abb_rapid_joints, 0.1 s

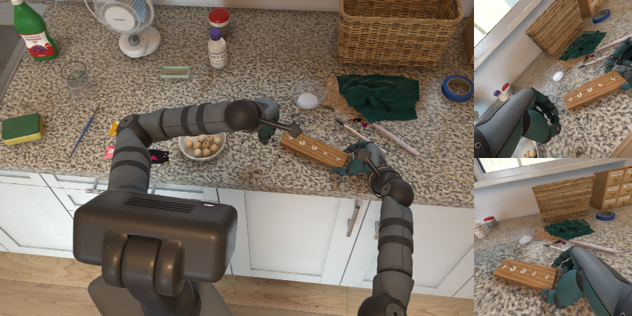R joints 73 5 -75 47 -80 39 -161, 577 137 17, -25 66 -71, 94 35 0, 28, tips 15 17 124, 15 76 126, 6 45 63, -10 43 56, -22 41 51. L joints 60 59 -45 118 47 -105 71, 459 276 78, 0 0 -100, -86 -51 0, 15, tips 15 -33 124, 21 -62 125, 4 -63 125, -12 -58 122, -28 -60 109. Torso joints 708. Camera 31 -244 1015, 30 46 -84, 79 -61 -6
T_ROB_R: MoveAbsJ [72.8,4.9,-74.8,46.8,-80.0,39.0,-160.8], vmax, fine, tool0;
T_ROB_R: g_MoveTo 28.4;
T_ROB_R: Set_thumb [15.0,17.1,124.3];
T_ROB_R: Set_index [15.5,76.2,125.5];
T_ROB_R: Set_middle [6.2,44.7,62.7];
T_ROB_R: Set_ring [-10.2,43.3,55.9];
T_ROB_R: Set_little [-21.8,41.4,51.0];
T_ROB_L: MoveAbsJ [60.2,58.6,-45.0,118.5,46.8,-104.9,70.6], vmax, fine, tool0;
T_ROB_L: g_MoveTo 14.8;
T_ROB_L: Set_thumb [14.7,-32.6,124.3];
T_ROB_L: Set_index [21.0,-61.7,125.3];
T_ROB_L: Set_middle [4.0,-63.1,125.2];
T_ROB_L: Set_ring [-12.2,-57.5,121.7];
T_ROB_L: Set_little [-27.7,-60.2,109.4];
Set_torso [707.7];

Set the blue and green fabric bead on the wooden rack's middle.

T_ROB_R: MoveAbsJ [72.8,4.9,-74.8,46.8,-79.9,39.1,-160.9], vmax, fine, tool0;
T_ROB_R: g_MoveTo 13.5;
T_ROB_R: Set_thumb [17.0,37.6,120.3];
T_ROB_R: Set_index [17.4,56.2,121.5];
T_ROB_R: Set_middle [6.3,44.7,63.0];
T_ROB_R: Set_ring [-10.3,43.0,55.7];
T_ROB_R: Set_little [-21.2,40.7,51.6];
T_ROB_L: MoveAbsJ [62.7,52.7,-47.1,113.2,44.2,-104.4,67.7], vmax, fine, tool0;
T_ROB_L: g_MoveTo 0.3;
T_ROB_L: Set_thumb [15.0,-38.6,123.0];
T_ROB_L: Set_index [20.6,-58.1,124.3];
T_ROB_L: Set_middle [4.0,-60.1,124.2];
T_ROB_L: Set_ring [-12.2,-57.0,121.7];
T_ROB_L: Set_little [-27.7,-58.2,109.4];
